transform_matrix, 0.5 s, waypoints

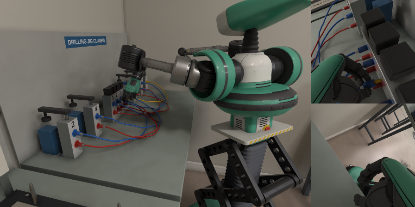R 526 -55 996, -6 30 -95, -40 -88 -26, 25, tips 15 27 124, 24 66 126, 7 67 125, -10 40 66, -21 39 60. L 509 396 952, 35 14 -93, 78 -59 21, 8, tips 15 -34 125, 25 -57 126, 6 -57 125, -10 -42 56, -22 -41 51. Base. Camera -484 670 1310, 85 -40 -35, -43 -90 0
right matrix: 0.916 -0.398 -0.060 0.526 -0.363 -0.881 0.304 -0.055 -0.174 -0.256 -0.951 0.996; gripper: 0.025; thumb: 0.015 0.027 0.124; index: 0.024 0.066 0.126; middle: 0.007 0.067 0.125; ring: -0.010 0.040 0.066; little: -0.021 0.039 0.060
left matrix: 0.516 0.781 0.352 0.509 0.795 -0.590 0.143 0.396 0.319 0.206 -0.925 0.952; gripper: 0.008; thumb: 0.015 -0.034 0.125; index: 0.025 -0.057 0.126; middle: 0.006 -0.057 0.125; ring: -0.010 -0.042 0.056; little: -0.022 -0.041 0.051
base: 0.000 0.000 0.000

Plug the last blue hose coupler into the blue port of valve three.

right matrix: 0.915 -0.398 -0.061 0.526 -0.363 -0.881 0.303 -0.054 -0.174 -0.255 -0.951 0.996; index: 0.024 0.067 0.125
left matrix: 0.517 0.780 0.353 0.511 0.794 -0.591 0.143 0.399 0.320 0.207 -0.925 0.952; gripper: 0.000; thumb: 0.018 -0.065 0.112; index: 0.021 -0.041 0.119; middle: 0.005 -0.043 0.118; little: -0.021 -0.041 0.052
